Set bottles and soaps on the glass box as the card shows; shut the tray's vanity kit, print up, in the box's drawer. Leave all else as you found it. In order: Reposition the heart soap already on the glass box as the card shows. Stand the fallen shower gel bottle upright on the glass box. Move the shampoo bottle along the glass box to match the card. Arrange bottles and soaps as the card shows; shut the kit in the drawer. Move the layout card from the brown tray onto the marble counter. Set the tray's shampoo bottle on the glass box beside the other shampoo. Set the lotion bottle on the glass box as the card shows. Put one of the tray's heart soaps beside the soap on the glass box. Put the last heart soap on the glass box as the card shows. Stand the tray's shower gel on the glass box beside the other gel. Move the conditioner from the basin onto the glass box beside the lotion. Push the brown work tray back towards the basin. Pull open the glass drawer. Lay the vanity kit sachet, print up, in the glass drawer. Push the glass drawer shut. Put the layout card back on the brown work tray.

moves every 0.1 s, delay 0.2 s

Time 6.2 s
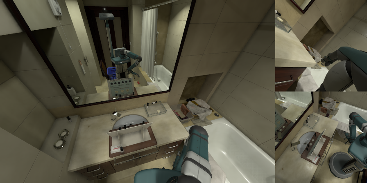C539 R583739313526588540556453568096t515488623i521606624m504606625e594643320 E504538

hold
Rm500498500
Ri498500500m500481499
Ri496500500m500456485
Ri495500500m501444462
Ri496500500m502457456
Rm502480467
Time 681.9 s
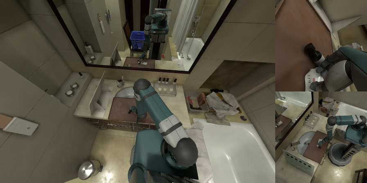C555 R493739352516593533421491561023t515528625i521566625m504567625e505604328 E508555

Rm499500500
hold
Rt506500500
Rt506500499
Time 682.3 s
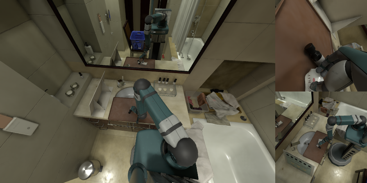C555 R493739352516593533421491561023t515528625i521566625m504567625e505604328 E508555

Rm501500500
hold
Ri500502501
hold
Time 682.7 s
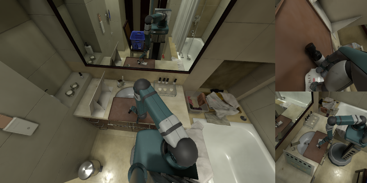C555 R493739352516593533421491561023t515527624i521565625m504566625e505604328 E508555

hold
hold
hold
Ri501502500m500501500
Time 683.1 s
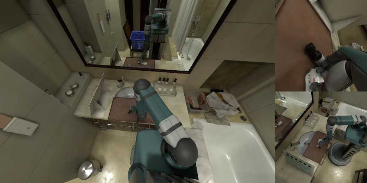C555 R493740352516593533421491561023t515527624i521566626m504566625e505604328 E508555

Rt506501501
Ri501503500m500502500
hold
hold
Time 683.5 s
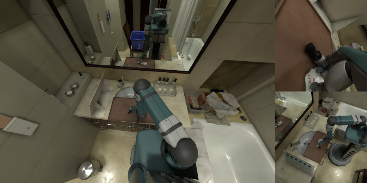C555 R493739352516593533421491561023t515527624i522566625m504566625e505604328 E508555

Rm500501501
Ri500502501
hold
hold
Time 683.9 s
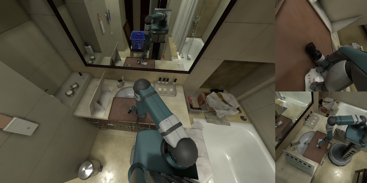C555 R493739352516593533421491561024t515527625i522567625m504567625e505604328 E508555

R499504499501500501500i499501500
R500506499504500503500i499501500
R500508498506500504500
R500511498507501505500i500501500m501500500
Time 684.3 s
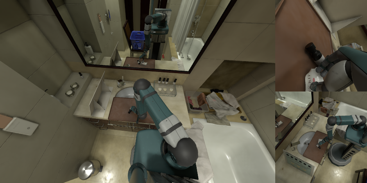C555 R493739352515593534421490561024t515527625i521567626m504567626e505605328 E508555

R500512499507501505500i500499500m500499500
R499512501505500504500t508499501
R497513502
Rt509496502
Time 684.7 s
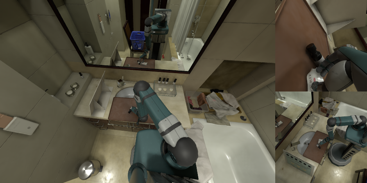C555 R494740352510590543423480560021t513531623i521567626m504567626e505610330 E508555

Rt510495502
Rt510494502
Rt511493502
Rt511487502i501505500m500505500
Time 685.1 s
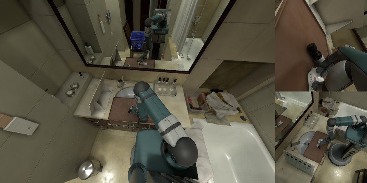C555 R494740352510590543423480560020t513531623i521566626m504566626e505610330 E508555

R495513504500500501500t511485503
R495514505499500501500t512484503
R495515504498500500500t512478502i500507500m500507500
R494515504498500500500i500504500m500504500
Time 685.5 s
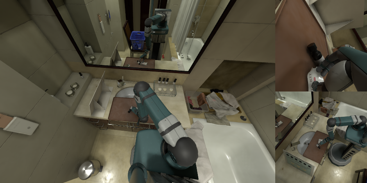C555 R494739353510590542423480560027t514529623i521571626m504571626e505609330 E508555

R494515504t513469501i500511500m500510500
R495515503499500501500t512473501i500506500m500503500
R495516502498500501500t513463498i500518499m500514499
R495516501498500500500t512468499i500512500m500507500
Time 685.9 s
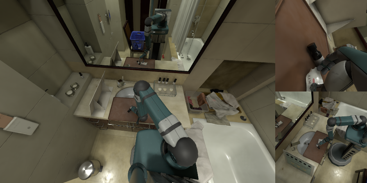C555 R493739354511591540423483561036t515523623i521574625m504576626e505608330 E508555

R496516501t514458495i500527499m500521500
R497517501498500500500t514464496i501522500m501515501
R497516501t516452491i502535497m501529499
R498517500497500500500t512456492i502526497m501520500
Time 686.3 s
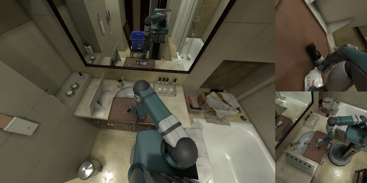C555 R491739355511591539423483561049t515517624i520581625m504582624e504606329 E508555

R498517501497500499500t516445483i503539491m502534497
R499518501t516445481i503536490m502531497
R499518501497500499500t517445479i504535490m503532496
Rt517457479i504522491m503518497
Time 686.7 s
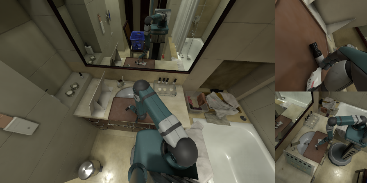C555 R490738355511592538423484561071t515507627i520592626m503595624e504606329 E508555

Rt508487490i504505498m505503501
R502513496t506496497i504496503m506494504
R503513495t506502501i504491505m506488505
R504514496t506506504i504483509m506483506
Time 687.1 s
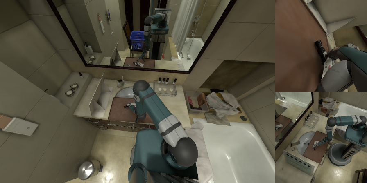C555 R490740355511592538423484562096t523465611i520625614m501627618e504607328 E508555

R504516497t506510506i505479510m507479507
R504517498t506515508i505477511m506476508
Rt508519509i505474510m506473507
Rt508523510i504474509m506469506
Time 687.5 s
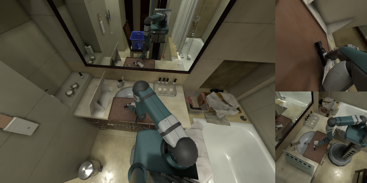C555 R489740355509592539423481561096t518469614i520617619m502622620e503608329 E508555

Rt509528511i500488504m507465506
Rt508533512i497503499m507459506
R504518501t507537512i497508498m507456506
Rt507537511m506457505
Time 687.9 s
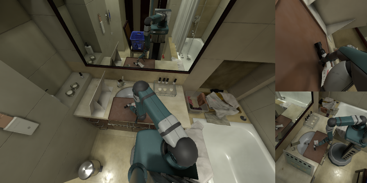C555 R489740355510592539423482561096t519470615i524594628m502621620e503608329 E508555

Rt506535510m500488502
Rt501535509m498509500
R495517498505499504500t498534509i499503499m498514501
Rt493532508m497515499
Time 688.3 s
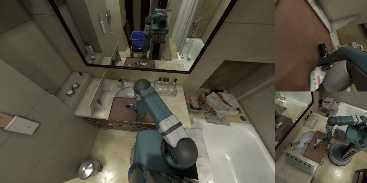C555 R493740356516594530424493564096t529480619i522601626m507585626e507603330 E508555

Rt490531507i500501500m498511499
R488516498t488524506i500509496m498516496
R489510498t486520505m499515496
R489503498t485519504i500508496
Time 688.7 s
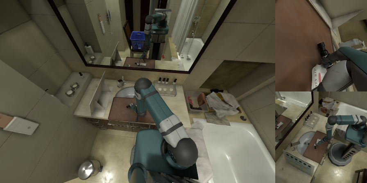C555 R494740355517595528424494565096t529482621i521602625m505600625e507603330 E508555

R489496499t484518503
R490489498t486514500m500501500
R496482497t495498498
R501478497t502485497
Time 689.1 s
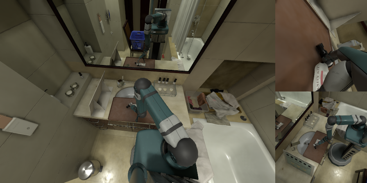C556 R492738354514594533423489563096t514498624i521611621m504613622e506602327 E508555

R506477498502501501500t506483497m500499500
R509478499501502501500
R510481499500502500500t502494498
R508486499t501498499
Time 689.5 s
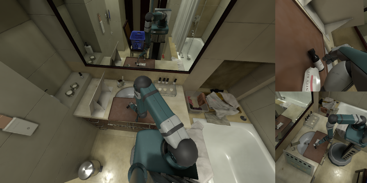C555 R493729353513593536424486563096t514486621i521611621m504612622e507594326 E508555

R504494500500501500500
hold
hold
R501500500
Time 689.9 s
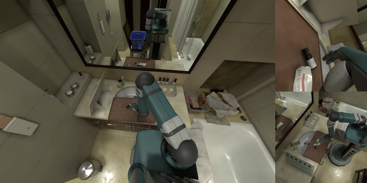C555 R496724353513593535425486565096t515483620i521611621m504612622e509590326 E508555

hold
R500500500
hold
hold
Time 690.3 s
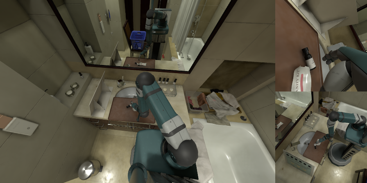C555 R496724353513593535425486565096t515483620i521611621m504612622e509590326 E508555

hold
hold
hold
hold
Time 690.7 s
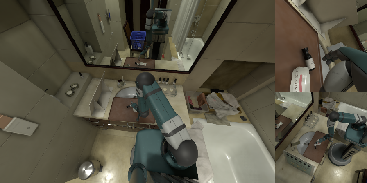C555 R496724353513593535425486565096t515483620i521611621m504612622e509590326 E508555

hold
hold
hold
hold
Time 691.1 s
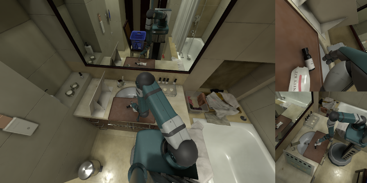C555 R496724353513593535425486565096t515483620i521611621m504612622e509590326 E508555

hold
hold
hold
hold
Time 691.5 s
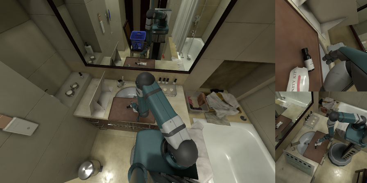C555 R496724353513593535425486565096t515483620i521611621m504612622e509590326 E508555

hold
hold
hold
hold
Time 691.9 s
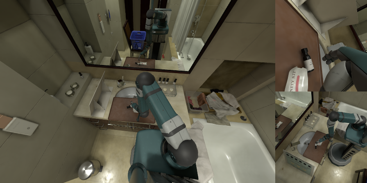C555 R496724353513593535425486565096t515483620i521611621m504612622e509590326 E508555

hold
hold
hold
hold
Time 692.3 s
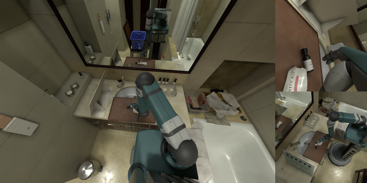C555 R496724353513593535425486565096t515483620i521611621m504612622e509590326 E508555

hold
hold
hold
hold
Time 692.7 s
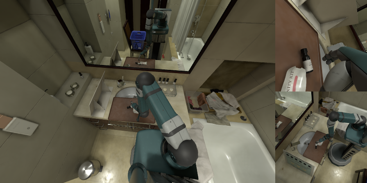C555 R496724353513593535425486565096t515483620i521611621m504612622e509590326 E508555

hold
hold
hold
hold
